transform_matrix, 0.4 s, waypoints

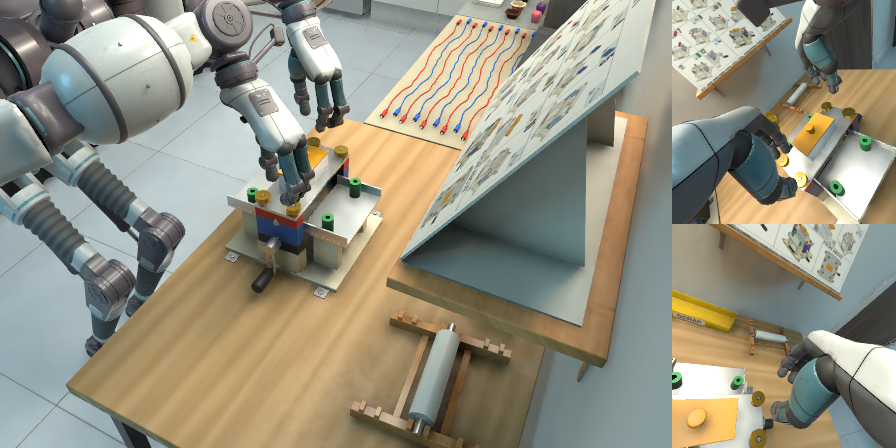R 727 -120 1036, 1 0 -100, 89 -46 0, 41, tips 22 27 153, 34 88 154, 9 89 154. L 676 89 1034, 0 0 -100, -91 40 0, 42, tips 22 -27 153, 34 -89 154, 9 -90 154. Base. Camera 1121 -716 1607, -32 65 -68, 89 45 1
right matrix: 0.458 0.889 0.007 0.727 0.889 -0.458 0.004 -0.120 0.007 0.005 -1.000 1.036; gripper: 0.041; thumb: 0.022 0.027 0.153; index: 0.034 0.088 0.154; middle: 0.009 0.089 0.154
left matrix: -0.404 -0.915 -0.004 0.676 -0.915 0.404 0.003 0.089 -0.001 0.005 -1.000 1.034; gripper: 0.042; thumb: 0.022 -0.027 0.153; index: 0.034 -0.089 0.154; middle: 0.009 -0.090 0.154
base: 0.000 0.000 0.000

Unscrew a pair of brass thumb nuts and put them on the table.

right matrix: 0.531 0.848 0.006 0.731 0.848 -0.531 0.004 -0.100 0.006 0.003 -1.000 1.027; gripper: 0.042; index: 0.034 0.089 0.155; middle: 0.009 0.088 0.154
left matrix: -0.466 -0.885 -0.011 0.667 -0.885 0.466 0.002 0.092 0.003 0.010 -1.000 1.026; thumb: 0.022 -0.026 0.153; index: 0.034 -0.089 0.155; middle: 0.009 -0.088 0.154
